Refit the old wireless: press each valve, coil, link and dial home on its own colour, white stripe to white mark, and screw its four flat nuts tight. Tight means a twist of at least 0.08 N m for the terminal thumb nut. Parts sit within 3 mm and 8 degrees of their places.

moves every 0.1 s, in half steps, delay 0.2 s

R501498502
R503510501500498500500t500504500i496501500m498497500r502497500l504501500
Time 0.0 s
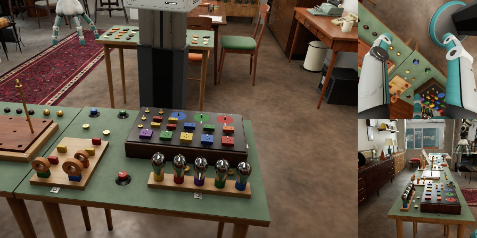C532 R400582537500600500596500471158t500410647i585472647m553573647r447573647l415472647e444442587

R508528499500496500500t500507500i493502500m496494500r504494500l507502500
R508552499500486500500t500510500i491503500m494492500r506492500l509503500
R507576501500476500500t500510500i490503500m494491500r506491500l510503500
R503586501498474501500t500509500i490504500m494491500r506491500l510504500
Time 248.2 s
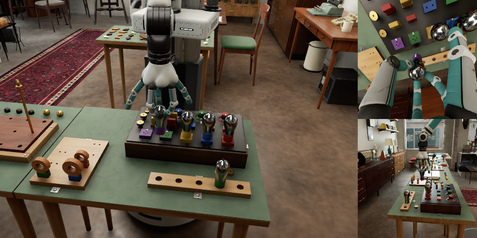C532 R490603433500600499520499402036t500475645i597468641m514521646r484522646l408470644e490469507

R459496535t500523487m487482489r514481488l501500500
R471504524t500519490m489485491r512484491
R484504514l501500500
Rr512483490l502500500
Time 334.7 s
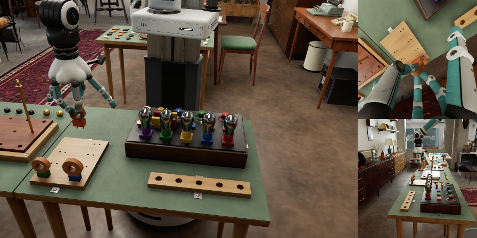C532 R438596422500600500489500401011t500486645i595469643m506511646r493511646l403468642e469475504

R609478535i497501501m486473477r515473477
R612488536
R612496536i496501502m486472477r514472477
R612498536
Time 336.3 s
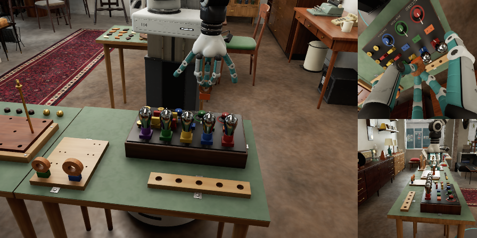C532 R535590451499600500488500401011t500486645i589471645m507511646r493511646l402468641e509460522

R562548521
R540552515
R521546508
R507534506m488471477r512472477
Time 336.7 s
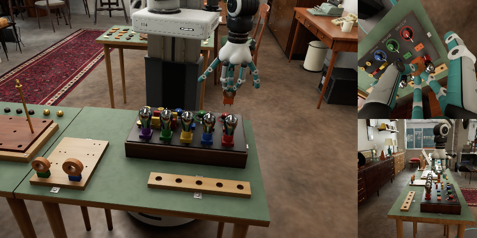C532 R552599456499600500489500401011t500486645i589472645m507511646r493511646l402468641e518465518

R502518504
R499504503
R499498503499500498500
hold
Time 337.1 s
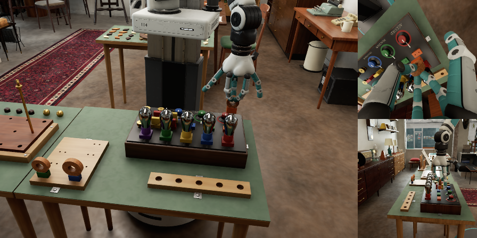C532 R554606456499600500488500401011t500486645i589472645m507511646r493511646l402468641e520467516

hold
R496514502
R496532502501502502500
R496542502
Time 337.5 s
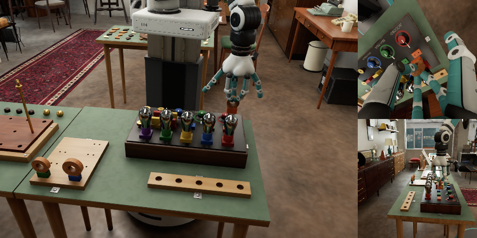C532 R554606456500600500488500401011t500486645i589472645m507511646r493511646l402468641e520468515

R498542501501500502500m489472478r511472478
R496534502
R497524503
R499516503
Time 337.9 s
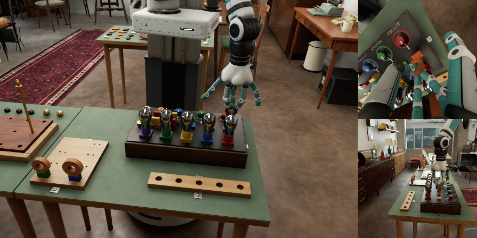C532 R553616456499600501488501401011t500486645i589472645m507511646r493511646l402468641e523473511

R499510503
R499508503
R499508503
R499506503
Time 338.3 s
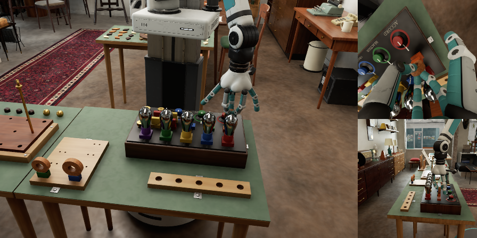C532 R553619456499600501488501401011t500486645i589472645m507511646r493511646l402468641e523475509

hold
Rt500533472m490471478r510472478
hold
hold
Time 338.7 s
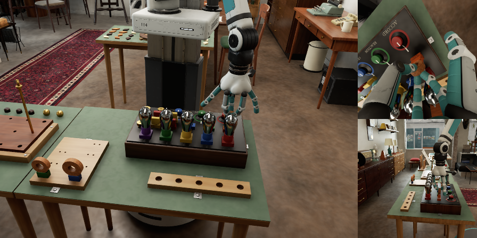C532 R553621456499600501488501401011t500486645i589472645m507511646r493511646l402468641e524476509

R499504503
R499510503
R499514503
R499516503
R497522503r509472479
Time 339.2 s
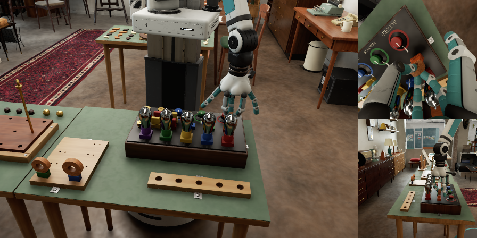C532 R553622456499600501488500401010t500486645i589472645m507511645r493511645l402468641e524477508

R497526503t500533473m482475477r517475477
R497528503
R496530506
R497530503
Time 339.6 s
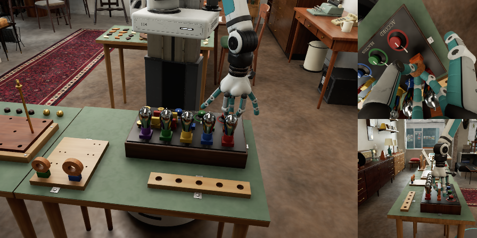C532 R554623456499600500488500401010t500486645i589472645m506511645r494511645l402468641e525477507

hold
hold
R496518502
R496510502
R496504502
